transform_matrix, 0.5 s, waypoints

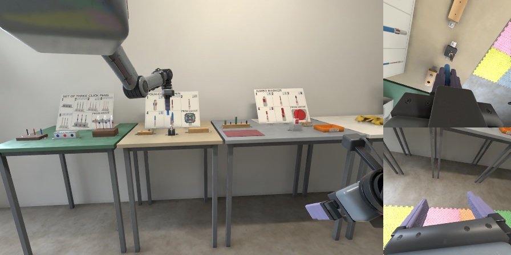R 444 -307 83, 42 64 -65, 91 -30 30, 94. L 448 669 179, 0 1 -100, -22 -97 -1, 15. Base. Camera 12 -477 340, 46 86 -24, 88 -47 -2
right matrix: 0.000 0.907 0.421 0.444 0.713 -0.295 0.636 -0.307 0.701 0.301 -0.646 0.083; gripper: 0.094
left matrix: 0.975 -0.223 0.001 0.448 -0.223 -0.975 0.010 0.669 -0.001 -0.010 -1.000 0.179; gripper: 0.015
base: 0.000 0.000 0.000

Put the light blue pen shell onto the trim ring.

right matrix: 0.000 0.907 0.421 0.444 0.713 -0.295 0.636 -0.307 0.701 0.300 -0.646 0.083
left matrix: 0.963 -0.268 0.005 0.462 -0.268 -0.963 0.002 0.657 0.004 -0.004 -1.000 0.178; gripper: 0.009
